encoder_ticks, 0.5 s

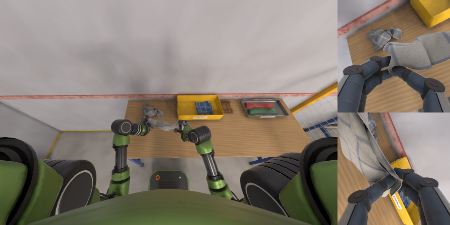R joints -19 -22 136 15 -92 27, 433 -82 300, 82 20 -54, 57 -33 75, 0, tips 0 -6 146, 12 6 148, -12 6 148. L joints 0 -17 136 38 -101 58, 434 142 302, 64 -8 -77, -44 -85 -28, 0, tips 0 5 141, 12 -8 144, -12 -6 144. Torso joints 837. Base. Head 0 58. Camera 100 0 978, 53 0 -85, 0 -100 0
1832,1798,3600,2216,998,2356,0,0,-6,146,12,6,148,-12,6,148,2045,1849,3601,2482,900,2709,0,0,5,141,12,-8,144,-12,-6,144,837,0,0,2048,2048,2709

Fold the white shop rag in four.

1994,1764,3579,2376,1028,2109,0,0,1,144,12,0,145,-12,1,146,2045,1849,3601,2481,900,2709,0,0,-14,129,12,10,135,-12,11,136,837,0,0,2048,2047,2709
